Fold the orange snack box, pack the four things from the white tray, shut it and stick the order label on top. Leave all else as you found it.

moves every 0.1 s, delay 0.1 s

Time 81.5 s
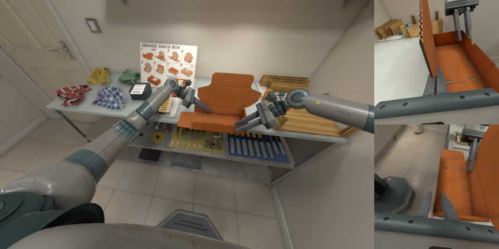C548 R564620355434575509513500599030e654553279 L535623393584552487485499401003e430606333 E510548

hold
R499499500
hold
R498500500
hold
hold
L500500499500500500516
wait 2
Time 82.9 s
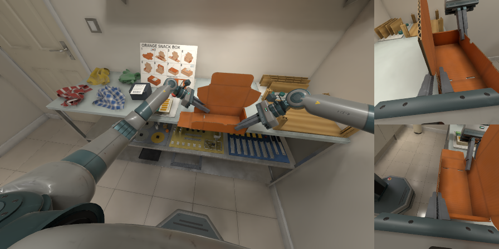C548 R563620355434575509513500599002e653553279 L532623393583554488486500401019e428605333 E510548

L435490509501500508500
L436491509501499508500
L448494513501499510482
L467499519502500512500
L490503521502500514500
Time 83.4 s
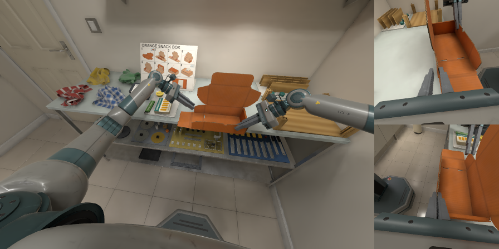C548 R564620355434575509513500599002e654553278 L508621397577563490487500401017e414599333 E510548

L508507517502500514500
L522509506502500512500
L532511493502500509500
L530511481505500508500
L518507471510499510500e497511494
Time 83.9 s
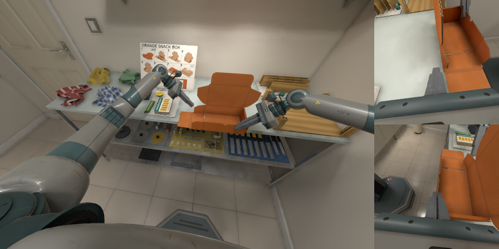C548 R563620355434575509513500599002e654553278 L511623402566575491487500401000e420592339 E510548

L507503467515499513500
L503500465518498515500
L507499467519497516500
L515499469518497517500
L521499473518496518500
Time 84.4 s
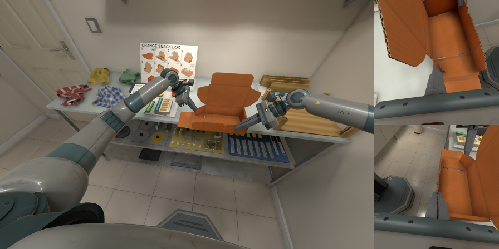C548 R564620355434575509513500599002e654553279 L516625391551586508488516402000e417594337 E510548

L526499478517495518500
L530499484517494518500
L533498492517493518500
L536498502517493516500
L538498514516493514500
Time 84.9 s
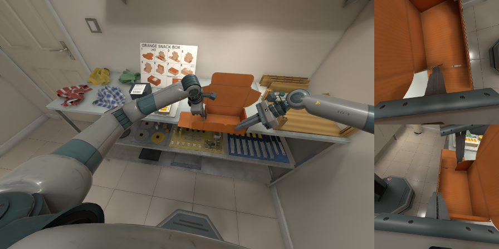C548 R564620355434575509513500599002e654553279 L526626383527591532488536407000e430591341 E510548

L532498518512495510500
L520498514508497506500
hold
hold
hold
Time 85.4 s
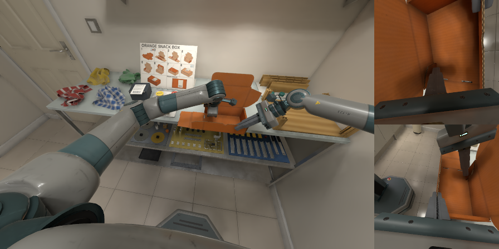C548 R563620355434575509514500599002e653553279 L537625388512588547488548413000e447586344 E510548

hold
hold
hold
L500499500
hold
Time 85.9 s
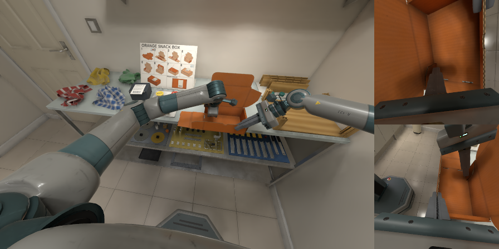C548 R563620355434575509514500599002e653553278 L537625388512587547488549413000e447586344 E510548

hold
hold
L492500481493501498500e492508497
L484500463487502496500
L472501452483503494500
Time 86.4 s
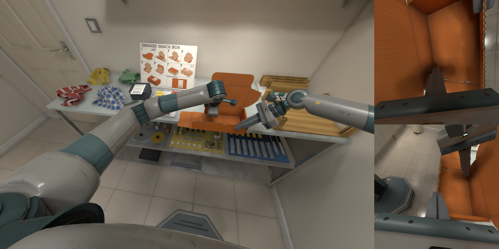C548 R563620355434575509514500599002e653553278 L537625388512588546488548413000e447586344 E510548

L462500453482504493500
L453500464484503493500
L446500477486503494500
L442500487488502495500
L440501492489502495500
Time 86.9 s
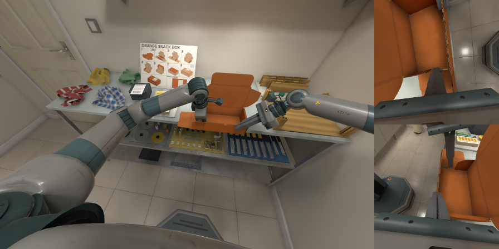C548 R563621355434575509513500599002e653553279 L523626372522594526488529405000e430592341 E510548

L443501490490501496500e445506483
L448501484490501497500
L460500469490501498500
L475501457490501500500
L501501463492500501500
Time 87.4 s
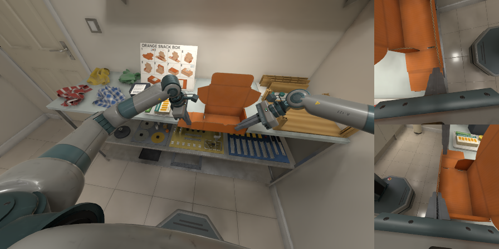C548 R564621355434575509513500599002e654554279 L502626367528595512487517402000e409594334 E510548

L523501479494500502500
L534500500496500502500
L533500517499500504500
L528500529502499506500e537480520
L526499535505499508500e537472522
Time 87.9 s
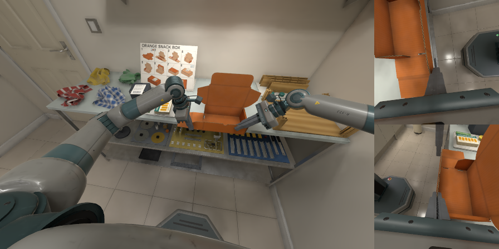C548 R563621355434575509513500599002e653554279 L508627360526597505487508401000e415595336 E510548

L531498533507499509500
L538498525506499510500
L543498512502499511500e559471517
R499500498 L544498499497499511500e562469514
L540498483492499511500e559464512
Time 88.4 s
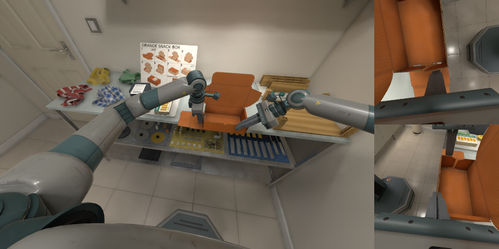C548 R564620355434575509514500599002e654553278 L521627371513599510487512402000e434584344 E510548

L534498472489499510500e551466508
L522498475491499507500e535475505
L510496485496500503500e517484503
L500484497503500498500e494483504
L495468505509500492500e480478506
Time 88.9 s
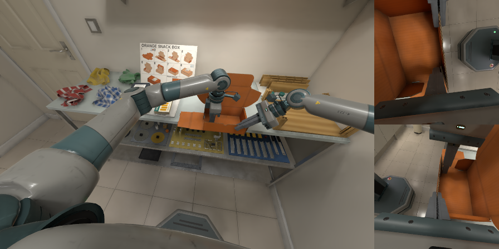C548 R563620355434575509513500599002e653553279 L534627364500600499487499401000e451573348 E510548

L488454504512501487500e462480505
L481448498512502484500e449484503
L474458490511503481500e437499497
L469472484511504480500e429511491
L465490478510505479500e423527483
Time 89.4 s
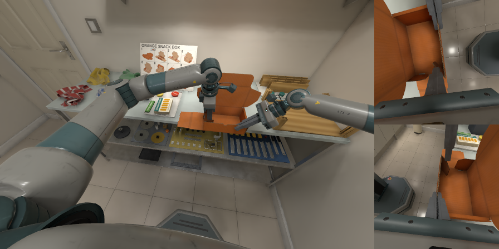C548 R563621355434575509513500599002e653553279 L529611365516598513486516402000e436566349 E510548

L463501475511506478500e420538474
L462507474511507478500e417544465
L461508473511507478500
L461509472511507478500
L463508473511507479500
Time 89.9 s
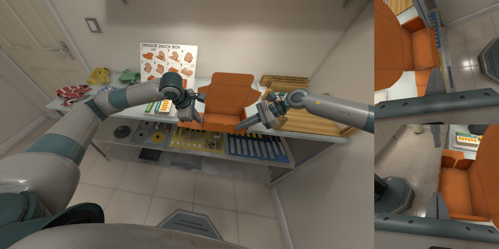C548 R564620355434575509513500599002e654553278 L516610356545585525486535407000e404579339 E510548

L473505479508505485500
hold
hold
hold
L500500499
